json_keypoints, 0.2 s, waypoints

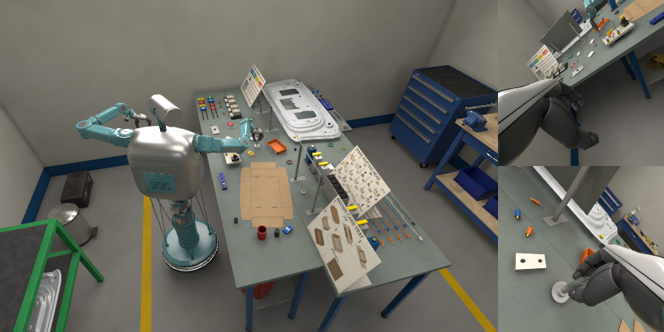R 581 -502 74, 0 0 -100, 48 -88 0, 15, tips 16 31 124, 24 62 125, 6 61 125. L 412 335 246, 1 -1 -100, -62 78 -1, 56, tips 15 -12 124, 24 -82 125, 7 -83 125. Base. Camera -1193 -639 1466, 72 8 -69, 11 -99 0
{"right": {"points": [581.5, -502.1, 194.4, 572.6, -486.7, 74.4, 589.3, -517.7, 74.4], "thumb": [15.6, 31.5, 124.0], "index": [23.6, 62.2, 125.3], "middle": [6.4, 61.3, 124.8]}, "left": {"points": [410.9, 335.8, 366.4, 387.9, 364.8, 246.1, 435.1, 305.5, 246.7], "thumb": [14.6, -11.5, 124.2], "index": [24.1, -81.9, 125.2], "middle": [6.8, -82.6, 124.9]}, "base": [0.0, 0.0, 0.000]}

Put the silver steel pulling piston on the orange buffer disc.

{"right": {"points": [581.7, -501.9, 194.1, 574.1, -489.4, 74.1, 588.1, -514.7, 74.1], "thumb": [15.5, 34.4, 124.0], "index": [23.6, 58.8, 125.3], "middle": [6.4, 58.6, 125.0]}, "left": {"points": [411.0, 335.9, 366.7, 388.1, 364.9, 246.4, 435.3, 305.7, 247.0], "thumb": [14.7, -11.3, 124.2], "index": [24.1, -81.6, 124.9], "middle": [6.8, -82.6, 124.8]}, "base": [-0.2, -0.1, 0.000]}
